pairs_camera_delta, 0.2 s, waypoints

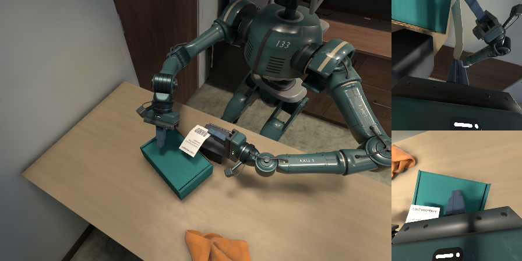R -124 45 710, -12 91 39, -91 -25 31, 0. L 56 8 715, -75 -46 47, -9 -63 -77, 0. Base. Camera 734, -1 -59 -81

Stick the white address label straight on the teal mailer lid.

R: position x=+0 y=+0 z=+0 | L: position x=-36 y=+31 z=-17 rotation rx=+0.1 ry=+2.6 rz=+3.6 grip=-1 | base forward=+0 left=+0 turn_left=+0.0
